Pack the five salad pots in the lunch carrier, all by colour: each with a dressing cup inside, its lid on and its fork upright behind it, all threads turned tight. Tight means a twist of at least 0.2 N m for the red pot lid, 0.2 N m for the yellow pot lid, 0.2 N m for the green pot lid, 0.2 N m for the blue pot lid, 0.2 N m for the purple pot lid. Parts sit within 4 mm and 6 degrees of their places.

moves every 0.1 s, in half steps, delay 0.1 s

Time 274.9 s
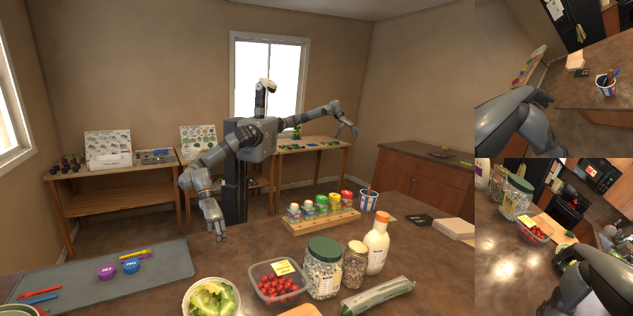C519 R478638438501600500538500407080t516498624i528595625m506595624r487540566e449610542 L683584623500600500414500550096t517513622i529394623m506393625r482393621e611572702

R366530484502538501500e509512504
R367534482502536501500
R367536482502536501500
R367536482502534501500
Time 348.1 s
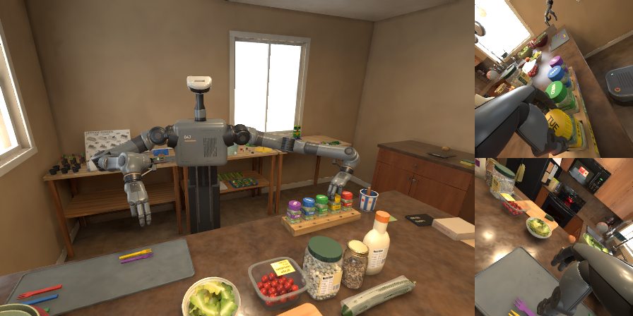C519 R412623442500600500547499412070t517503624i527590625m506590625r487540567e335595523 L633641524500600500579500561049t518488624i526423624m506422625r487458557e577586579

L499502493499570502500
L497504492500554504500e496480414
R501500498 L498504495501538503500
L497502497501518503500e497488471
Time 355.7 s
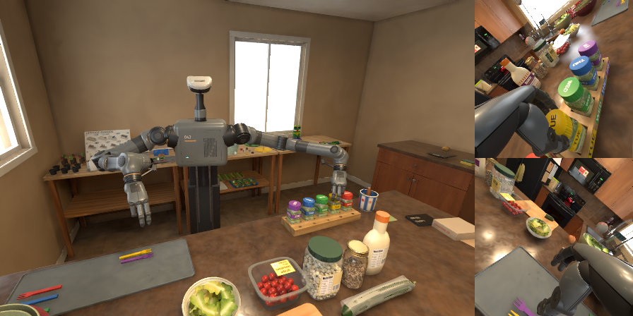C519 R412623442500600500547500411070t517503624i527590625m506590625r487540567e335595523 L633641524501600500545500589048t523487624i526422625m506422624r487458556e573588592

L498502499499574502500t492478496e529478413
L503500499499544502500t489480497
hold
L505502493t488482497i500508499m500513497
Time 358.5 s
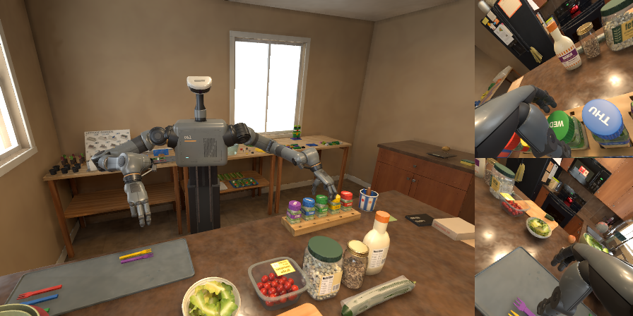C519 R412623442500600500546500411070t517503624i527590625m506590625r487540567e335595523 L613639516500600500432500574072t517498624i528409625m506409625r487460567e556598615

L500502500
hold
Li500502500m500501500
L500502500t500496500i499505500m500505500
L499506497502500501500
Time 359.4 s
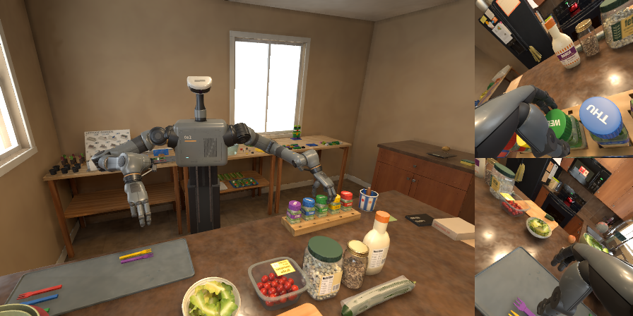C519 R412623442500600500546500411070t517503624i527590625m506590625r487540567e335595523 L613641516500600501432499574062t517494624i527416625m506415625r487460567e556599614

Lt499497500i500505500m500506500
Lt500497500i500505500m500506500
Lt500496500i500505500m500506500
Lt500499500i500501500m500502499
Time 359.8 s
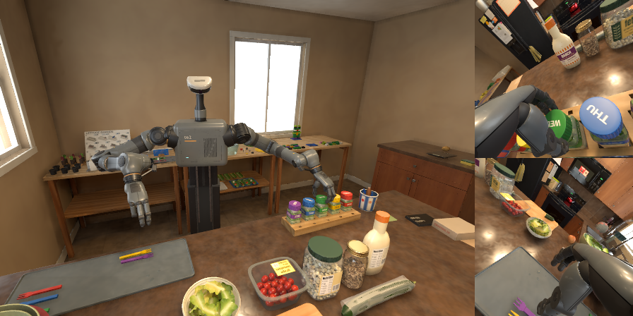C519 R412623442500600500546500411070t517503624i527590625m506590625r487540567e335595523 L613640516500600501432500574052t517491624i526422625m506422625r487460567e556599614

Lt501491499i500504499m500505498r500500499
Lt501482498i499507499m500508497r500500497
Lt501478497i499510498m500510497
L500500500500502500500t501480498r500500497
L500498500500522500500t501478497i499512498m500513497r500500497
L500498500500548500500r500500497
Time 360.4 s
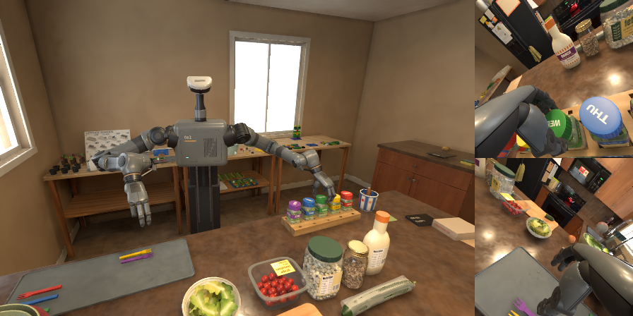C519 R412623442500600500546500411070t517503624i527590625m506590625r487540567e335595523 L613641516500600501434499575050t517489624i526423624m506422624r487460563e556598614

L499500502500572500500r500500497
L498502504500592500500
L498502504500604500500r500499497
L499500502499608502500
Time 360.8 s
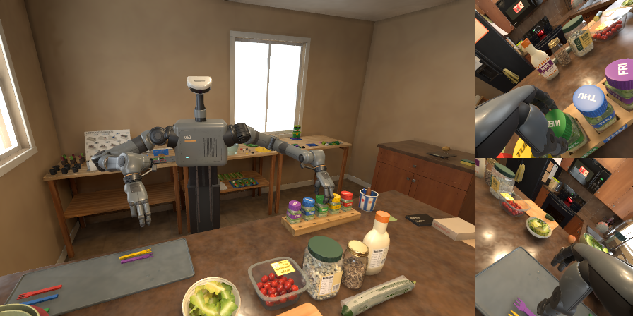C519 R412623442500600500546500411070t517503624i527590625m506590625r487540567e335595523 L613641516500600501476499597050t517489624i526423624m506423624r487460560e560592614

L499500502499610502500
L500502500499610502500r500499499
L500502500499610502500
L500502500500612500500
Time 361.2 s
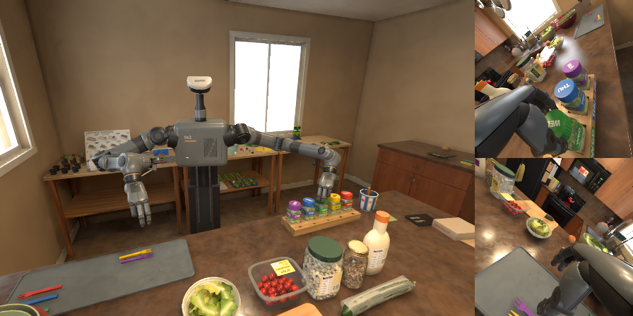C519 R412623442500600500547500411070t517503624i527590625m506590625r487540567e335595523 L613641516501600500552499585049t516489624i526423624m506423624r487459558e569591600

L500502500500612500500
L499502497502610501500e530456404
L500502496502610501500e526436411
L500502496500610500500e517438421
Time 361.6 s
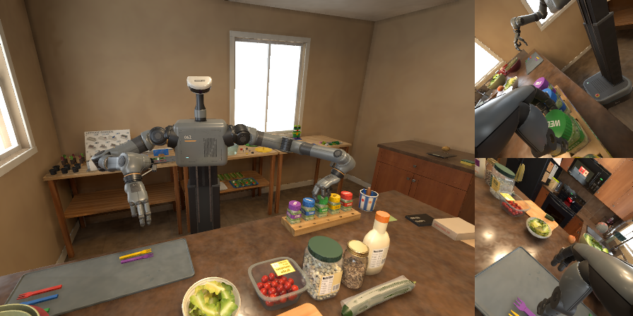C519 R412623442500600500547500411070t517503624i527590625m506590625r487540567e335595523 L613641517501600500598499521049t517490624i526424624m506424625r487458557e577585580

L500502496500610500500e510446433
L502504496502610501500e503456450
L501504498502596501500
L501504498500578500500e501484487
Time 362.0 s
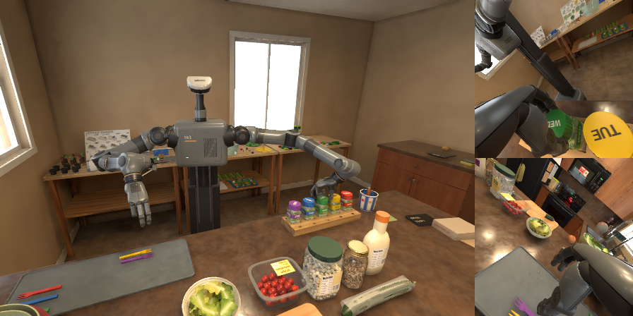C519 R412623442500600500547500411070t517503624i527590625m506590625r487540567e335595523 L613641517500600500583500444049t518490624i526424624m506424624r487458557e580573566

R500500500 L499504497500548500500
R500500500 L500504500501520498500
hold
hold
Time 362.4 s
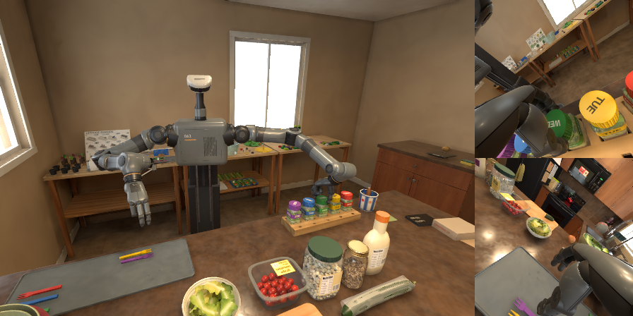C519 R412623442500600500547500411070t517503624i527590625m506590625r487540567e335594523 L613641517500600501556501417049t517490624i526424624m506424624r487458557e580571565

hold
Lt499477497i499510499m500510498r500499499
Le498518504
Le498528506
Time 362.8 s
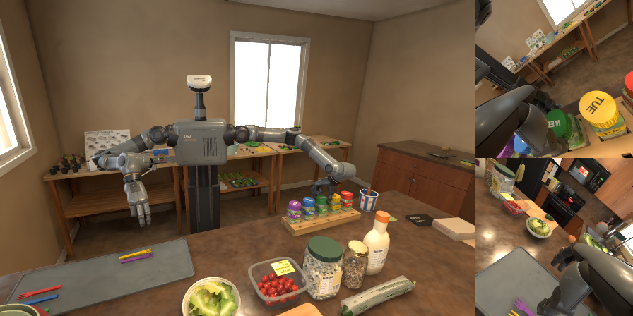C519 R412623442500600500546500411070t517503624i527590625m506590625r487540567e335593523 L613641517500600501556501417050t517489624i526423624m506423625r486457557e580572565

Lt500487499i500506499m500506498
L499502497t501499500i500501500m500501500r500501501
L499498497t501501500i500499500m500500499
R501500498 L499490497t501502500i500499500m500499500
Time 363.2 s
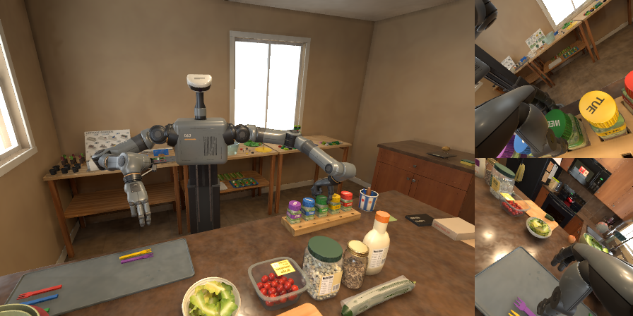C519 R412623442500600500546500411070t517503624i527590625m506590625r487540567e335593523 L613641516500600500556501417052t517491624i526422625m506422625r487458557e580574566

L501484498500488500500t500502500i500498500m500499500
L500482500500466500500t500503500i500498500m500498500
L499486502500440500500t500507500i501490500m500490500r500501503
L499492502500418500500i501487500m500489500r500501505
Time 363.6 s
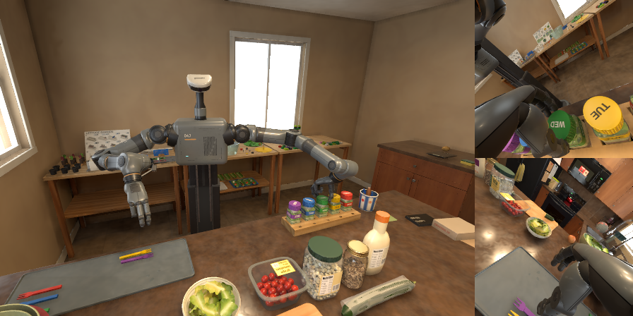C519 R412623442500600500546500411070t517503624i527590625m506590625r487540567e335593523 L613638516500600500569500428057t517493624i527420625m506420625r487458557e580573566

L500498500500404500500t500503500i501490500r500502506e502484522
L500500500502400501500t500499500i500497500r500501506
L500498500502406501500i500501500
L500496500500420500500i500502500r500500503
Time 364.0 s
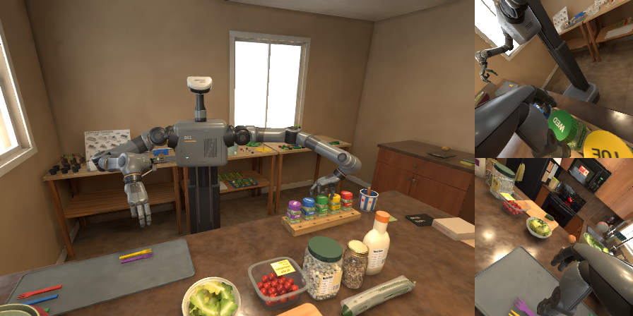C519 R412623442500600500546500411070t517503624i527590625m506590625r487540567e335595523 L613637516500600501599500489071t517497624i528409625m506410625r487460565e580570570

L499498502500430500500
L499498502499436502500e489450537
L499500502499440502500
L499502502500444500500e491490555
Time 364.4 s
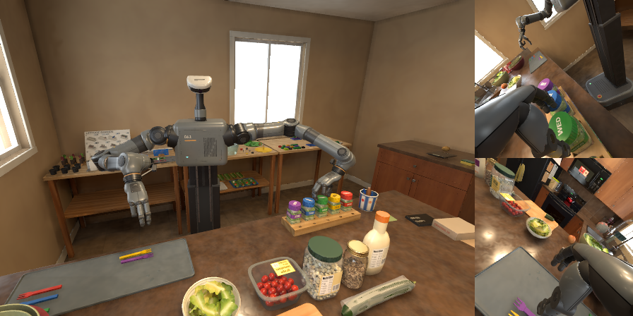C519 R412623442500600500547500411070t517503624i527590625m506590625r487540567e335594523 L613637516500600501589500545070t517496624i527410625m506410625r487460567e578558579

L499502502500444500500e490524572
L501498503500430500500e480548596
L501498503501412498500e467562612
L501498503501402498500e455570609
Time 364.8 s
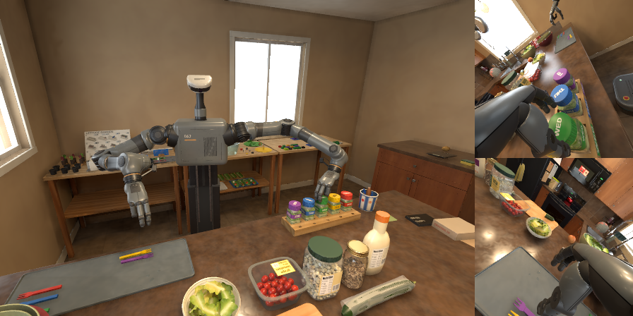C519 R412623442500600500546500411070t517503624i527590625m506590625r487540567e335594523 L613638516500600502555499583070t517496624i527410625m506410625r487460567e574566598

L501498503499398497500e447570597
L500498500498400499500e448572574
L497500497500402500500e448582554
L496504494500412500500e451594530
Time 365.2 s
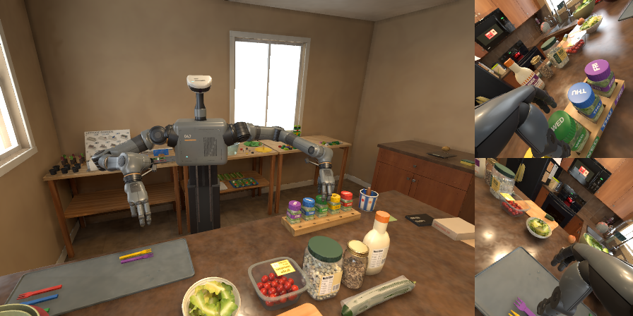C519 R412623442500600500547500411070t517503624i527590625m506590625r487540567e335594523 L613637517500600501493499600070t517496624i527410625m506410625r487460567e565577612

L498512495498428499500e458596507
L497518497498452499500e471568497
L497524497
L498520499503496499500
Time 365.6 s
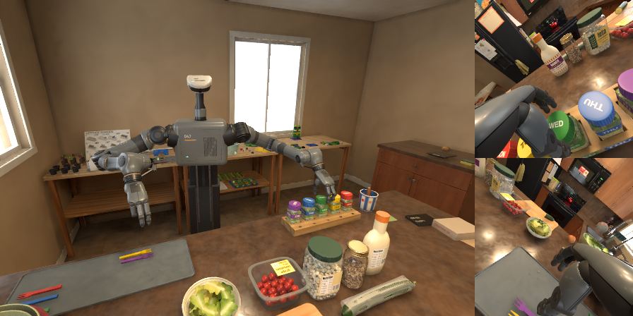C519 R412623442500600500547500411070t517503624i527590625m506590625r487540567e335594523 L613640516500600500450500587070t517496624i527410625m506410625r487460567e556595615

hold
hold
L498500499
hold
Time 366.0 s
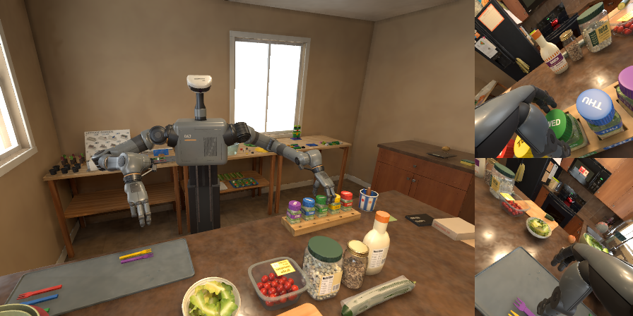C519 R412623442500600500546500411070t517503624i527590625m506590625r487540567e335594523 L613641516500600501450500586070t517496624i527410625m506410625r487460567e556596615

hold
Lt499497500i500504500m500503500
Lt499495500i500505500m500505500
Li500505500
Lt500496500i500505500m500505500
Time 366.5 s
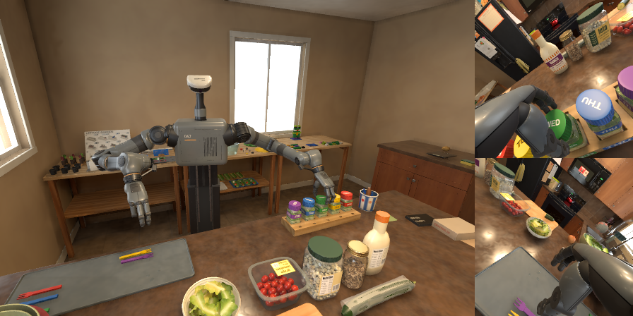C519 R412623442500600500546500411070t517503624i527590625m506590625r487540567e335594523 L612641516500600501450500587063t517493624i527414625m506413625r487460567e556596615

Lt500496500i500505500m500505500
Lt500496500i500505500m500505500
Lt500496500i500505500m500505500
Lt500501500i500505500m500505500
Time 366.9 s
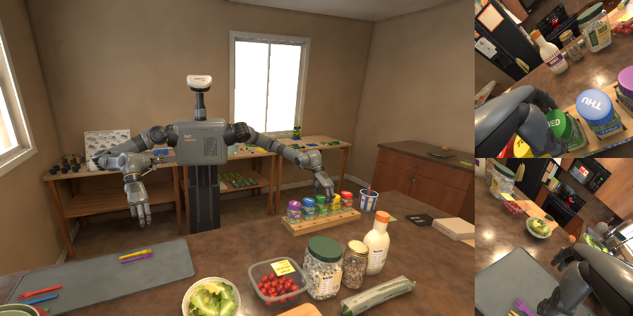C519 R412623442500600500547500411070t517503624i527590625m506590625r487540567e335594523 L612641516500600501450500587054t517490624i527420625m506419625r487460567e556596615

Lt500499500i500501500m500501500
Lt501491500i500503500m500504499r500500499
Lt501481498i500506499m500507498r500500497
Lt502477497i499510499m500510497
L500500500500506500500r500500497
L500500500500528500500t502478496i499512498m500512497r500500497
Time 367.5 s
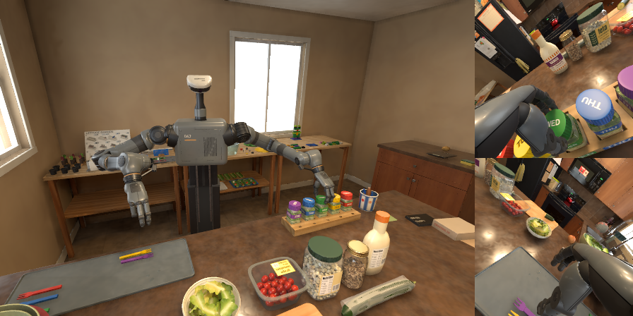C519 R412623442500600500547500411070t517503624i527590625m506590625r487540567e335594523 L612641516500600501450500587050t517487624i526421625m506421625r487460564e556595615

L500500500500552500500r500500497
L501500503500576500500r500500497
L501500503499594502500r500500497
L500502500497602501500
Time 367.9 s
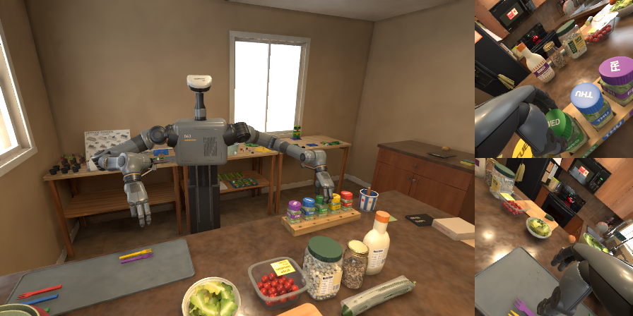C519 R412623442500600500547500411070t517503624i527590625m506590625r487540567e335594523 L613641516501600501491499600049t517487623i526421624m506421624r487460560e562591611

L500502500498602499500t501478497r500499498
L500500500500602500500
L500502500500604500500
L501502498500604500500r500499499
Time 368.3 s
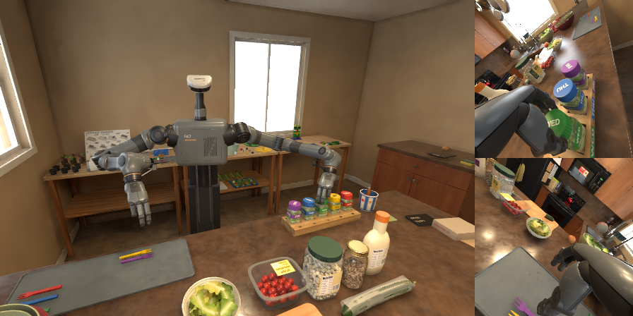C519 R412623442500600500547500411070t517503624i527590625m506590625r487540567e335594523 L613641516501600500554500584049t517487623i526422624m506421624r487459558e569590600

L501502498500602500500
L499502497500604500500e529470408
L498504495500604500500i499511499r500499499e527446414
L500504494500602500500e520436420
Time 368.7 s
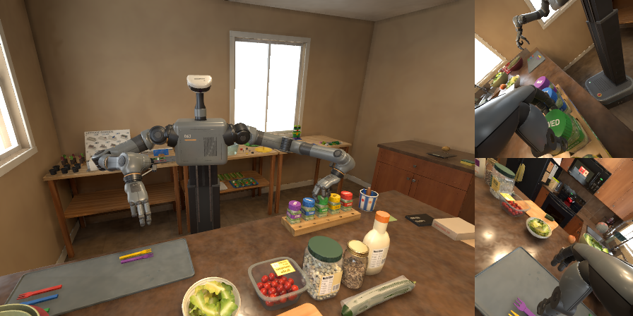C519 R412623442500600500547500411070t517503624i527590625m506590625r487540567e335594523 L613641517500600499599500515049t517488624i526422624m506422624r487458557e578582576

L500504496500602500500e514442428
L500504496501602498500e507454447
R499502497 L500504496501598498500e503470467
L500504496500584500500
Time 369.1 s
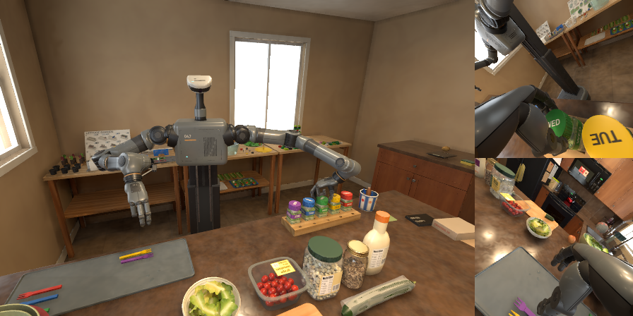C519 R412623442500600500547500411070t517503624i527590625m506590625r487540567e335594523 L613641516500600499583500444049t518488624i526422625m506422624r486457556e580572565

R500500500 L499504497500562500500t499477496m500510498
L501506498501534498500
L501506498501512498500
hold
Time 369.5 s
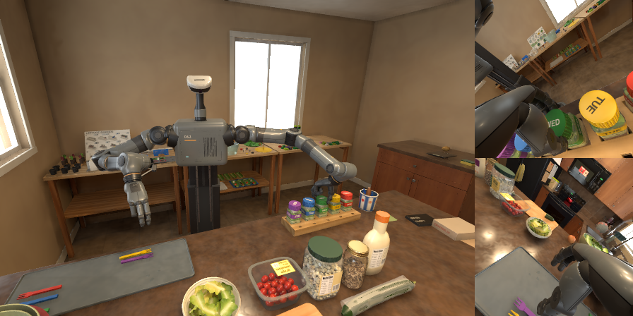C519 R412623442500600500547500411070t517503624i527590625m506590625r487540567e335594523 L614641516499600500557501418049t517488624i526422625m506422625r486457556e580572565

hold
L499504497t500484498i500508499m500508498
L499502497t500496500i500502500m500502500
L500494496t500501500i500499500m500499500
L499486497498496499500t500501500i500499500m500499500
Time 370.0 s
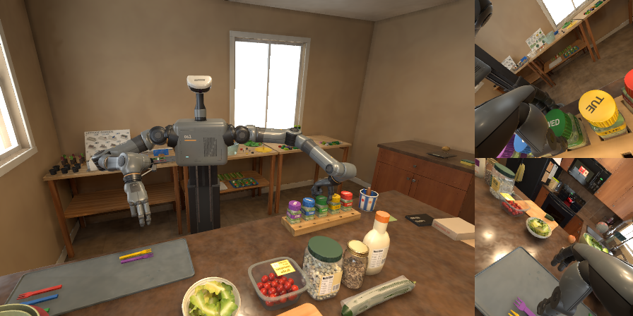C519 R412623442500600500546500411070t517503624i527590625m506590625r487540567e335594523 L613641516499600500556501417051t517488624i526421625m506421625r486457556e580571565

L501482498501478498500t500502500i500498500m500498500
R500500500 L499482502503452499500t500502500i500498500m500498500
L497490501502426501500t500505500i501494500m500494500r500501502
L499498502500410500500t500507500i501490500m500491500r500501505e501482513
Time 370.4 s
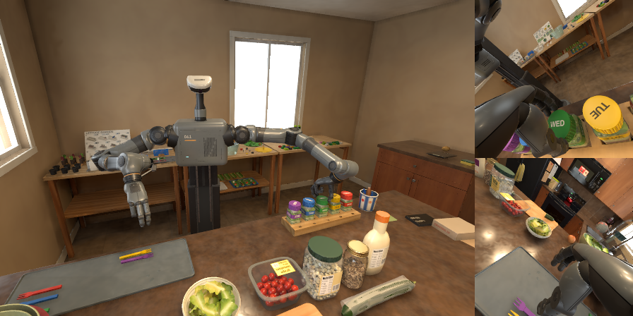C519 R412623442500600500546500411070t517503624i527590625m506590625r487540567e335594523 L613638516500600500575500433056t517491624i527418625m506418625r486457556e580570565

L500502500500402500500t500505500i501492500r500503506
L500500500502400501500i500496500r500502506
L499498502501400503500r500501505
L499496502500406500500r500500504
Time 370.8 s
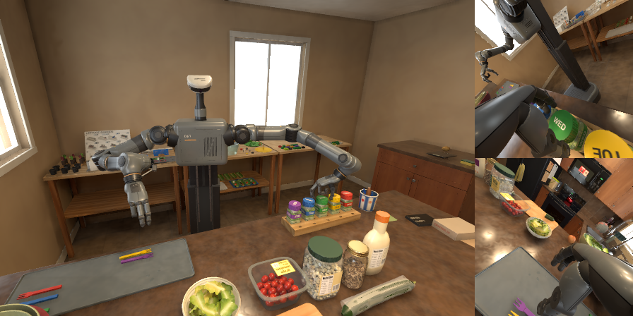C519 R412623442500600500546500411070t517503624i527590625m506590625r487540567e335594523 L613638516500600500600500490070t517496624i528410625m506410625r487460563e580565569

L498498499500436500500i500501500
L498500499500470500500
L501502498500486500500
R500500500 L501502498500488500500
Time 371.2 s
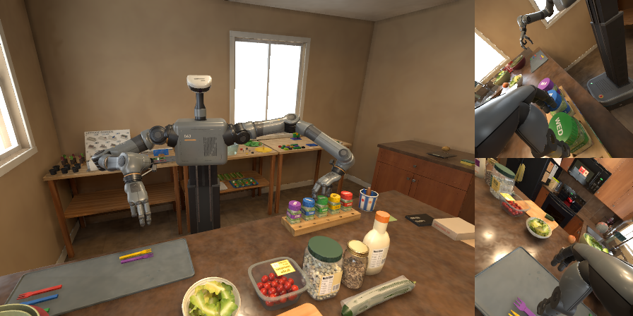C519 R412623442500600500547500411070t517503624i527590625m506590625r487540567e335594523 L613637516500600500593500538070t517497624i527410625m506410625r487460566e578553573

R500500500 L500500500500488500500
L497502501500490500500
L496504500500490500500e500500506
L499500502500488500500e500506522
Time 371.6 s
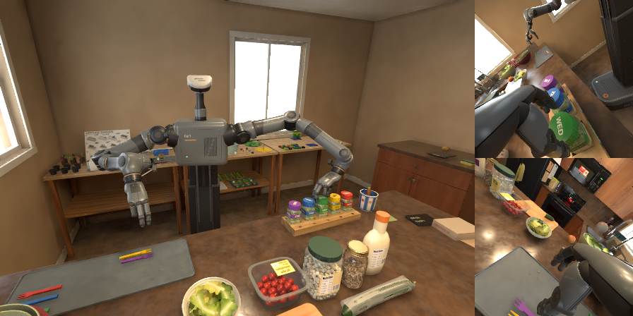C519 R412623442500600500546500411070t517503624i527590625m506590625r487540567e335594523 L613638516500600500589500545070t517497624i527410625m506410625r487460566e577549571

L504496506500488500500i500499500
L505496504498488499500
L501498503500488500500
L499498502500488500500
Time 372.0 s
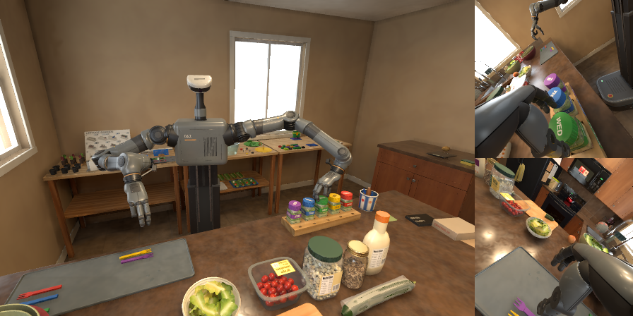C519 R412623442500600500546500411070t517503624i527590625m506590625r487540567e335594523 L613638516500600500585500553070t517497624i527410625m506410625r487460566e577550576

L500498500500488500500
L500500500500488500500
L500500500500490500500
L502500501500488500500e500512522
